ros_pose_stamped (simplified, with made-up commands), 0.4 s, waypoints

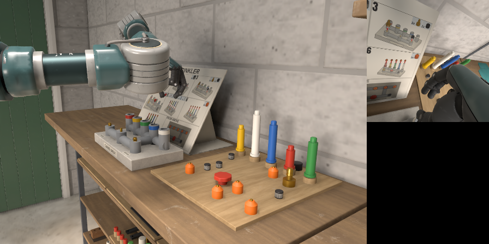R 334 -632 197, 1 2 -100, -37 -93 -2, 27, tips 15 26 125, 23 68 125, 7 68 125, -10 40 66, -21 39 59. Base. Camera -563 -398 322, 93 -29 -23, -30 -95 0
pose: {position: {x: 0.3341, y: -0.6321, z: 0.1966}, orientation: {x: -0.982, y: 0.188, z: -0.001, w: 0.009}}
gripper: {position: 0.0269}
thumb: {thumb_x: 0.0146, thumb_y: 0.0259, thumb_z: 0.1249}
index: {index_x: 0.0234, index_y: 0.0679, index_z: 0.1254}
middle: {middle_x: 0.0066, middle_y: 0.0677, middle_z: 0.1253}
ring: {ring_x: -0.0097, ring_y: 0.0403, ring_z: 0.0655}
little: {little_x: -0.0215, little_y: 0.0394, little_z: 0.0591}
base: {forward: 0.0000, left: 0.0000, turn_left: 0.000}

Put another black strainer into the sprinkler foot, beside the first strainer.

pose: {position: {x: 0.2557, y: -0.7138, z: 0.1989}, orientation: {x: -0.906, y: 0.423, z: 0.003, w: 0.002}}
gripper: {position: 0.0268}
thumb: {thumb_x: 0.0147, thumb_y: 0.0259, thumb_z: 0.1249}
index: {index_x: 0.0235, index_y: 0.0681, index_z: 0.1258}
middle: {middle_x: 0.0066, middle_y: 0.0677, middle_z: 0.1247}
ring: {ring_x: -0.0097, ring_y: 0.0403, ring_z: 0.0654}
little: {little_x: -0.0209, little_y: 0.0394, little_z: 0.0585}
base: {forward: 0.0000, left: -0.0002, turn_left: 0.001}
